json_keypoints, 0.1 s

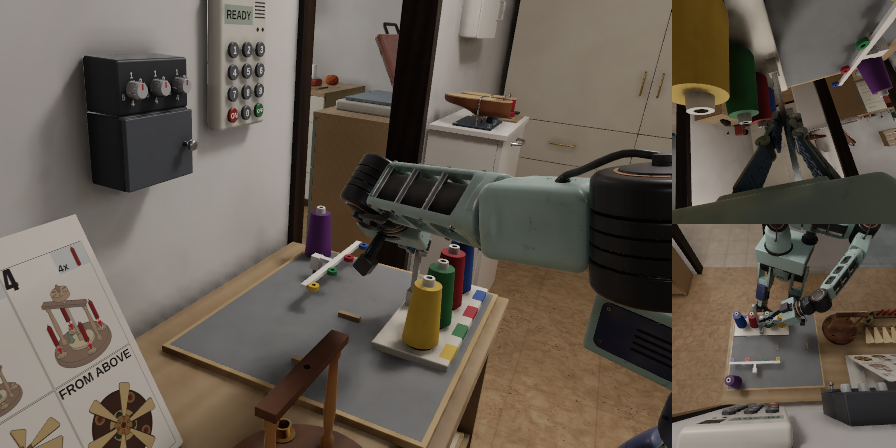R 428 82 149, 33 -76 -56, 92 40 0, 9. Base. Camera -117 764 499, 69 -63 -35, -65 -76 8
{"arm": {"points": [388.2, 172.9, 216.4, 415.0, 76.1, 149.2, 441.4, 87.7, 149.3]}, "base": [0.0, 0.0, 0.000]}

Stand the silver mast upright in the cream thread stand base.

{"arm": {"points": [388.2, 173.3, 217.2, 401.7, 71.3, 149.0, 454.8, 94.5, 149.4]}}
